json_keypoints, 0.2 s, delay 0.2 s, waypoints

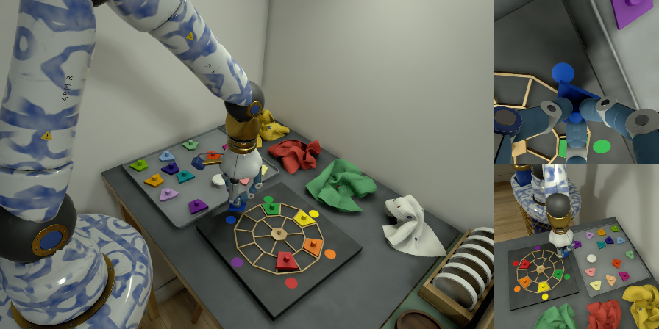R 419 -113 71, 1 1 -100, 96 29 1, 7, tips 0 -13 146, 10 6 146, -9 5 146. Base. Camera -47 -406 611, 67 40 -62, 55 -83 6
{"arm": {"points": [417.7, -114.0, 190.9, 405.8, -117.2, 70.8, 431.4, -109.4, 71.0], "thumb": [0.0, -12.6, 145.9], "index": [9.5, 5.8, 146.2], "middle": [-9.1, 5.3, 146.1]}, "base": [0.0, 0.0, 0.000]}

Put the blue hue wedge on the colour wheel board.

{"arm": {"points": [404.9, -142.4, 186.7, 395.6, -144.5, 66.6, 415.3, -141.0, 66.7], "thumb": [0.0, -4.7, 142.0], "index": [-1.5, -0.8, 139.9], "middle": [1.1, -0.4, 140.0]}, "base": [0.1, 0.1, 0.000]}
